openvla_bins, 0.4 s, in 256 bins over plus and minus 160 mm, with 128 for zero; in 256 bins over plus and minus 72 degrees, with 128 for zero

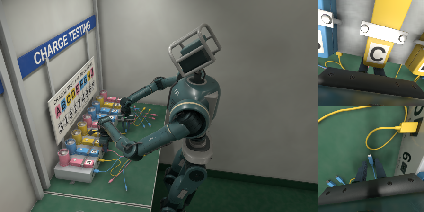R -233 156 1683, -6 84 53, -99 0 -12, 24. L -325 267 1462, -8 84 53, 12 -52 84, 15. Base. Camera 1068, 6 -84 -53

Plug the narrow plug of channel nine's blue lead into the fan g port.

127 134 132 129 128 127 0 128 128 128 128 128 128 0 128 128 128
